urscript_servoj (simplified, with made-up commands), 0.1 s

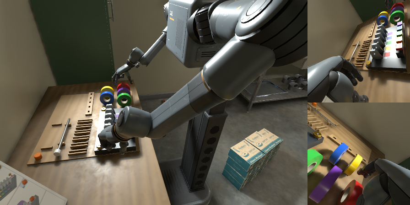R joints -39 65 -18 122 -2 -32 64, 345 -370 104, 0 0 -100, 100 -7 0, 96, tips 16 -12 122, 29 102 125, 6 107 124, -13 40 67. L joints 73 97 -126 124 17 0 49, 418 280 182, 0 0 -100, -66 75 0, 32, tips 17 -22 123, 26 -71 125, 6 -72 125, -13 -41 67. Torso joints 875. Base. Camera 394 718 673, -20 -80 -56, -97 23 2
right: servoj([-0.6865, 1.1314, -0.3121, 2.1236, -0.0268, -0.5556, 1.1162])
right: rq_move(0)
right: set_thumb([0.016, -0.012, 0.122])
right: set_index([0.029, 0.102, 0.125])
right: set_middle([0.006, 0.107, 0.124])
right: set_ring([-0.013, 0.040, 0.067])
left: servoj([1.2760, 1.6921, -2.1981, 2.1572, 0.2985, 0.0065, 0.8532])
left: rq_move(169)
left: set_thumb([0.017, -0.022, 0.123])
left: set_index([0.026, -0.071, 0.125])
left: set_middle([0.006, -0.072, 0.125])
left: set_ring([-0.013, -0.041, 0.067])
set_torso([0.875])
set_base([0.000, 0.000, 0.0000])

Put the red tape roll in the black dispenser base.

right: servoj([-0.6583, 1.0912, -0.3428, 2.0740, -0.0480, -0.5374, 1.1036])
right: rq_move(27)
right: set_thumb([0.016, -0.002, 0.124])
right: set_index([0.029, 0.099, 0.125])
right: set_middle([0.006, 0.102, 0.124])
right: set_ring([-0.013, 0.040, 0.066])
left: rq_move(168)
left: set_middle([0.006, -0.071, 0.125])
set_base([0.000, 0.000, 0.0004])
